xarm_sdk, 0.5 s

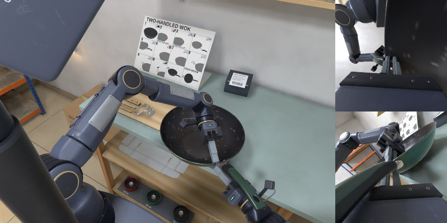R 418 -121 68, 44 90 3, 76 -36 -54, 7. L 438 -96 82, -70 -61 -37, 36 14 -92, 8. Base. Camera -63 -209 746, 63 39 -67, 52 -85 0
right.set_servo_cartesian([418.3, -121.0, 67.6, -87.3, -57.5, -28.5])
right.set_gripper_position(55)
left.set_servo_cartesian([438.0, -96.2, 82.4, -111.8, 7.0, 128.1])
left.set_gripper_position(62)
base.move(0.0, 0.0, 0.0)

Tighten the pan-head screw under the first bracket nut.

right.set_servo_cartesian([419.0, -121.4, 68.0, -87.3, -57.3, -28.6])
right.set_gripper_position(35)
left.set_servo_cartesian([438.1, -96.2, 87.6, -113.4, -51.4, 152.3])
left.set_gripper_position(100)
base.move(-0.1, 0.0, 0.0)
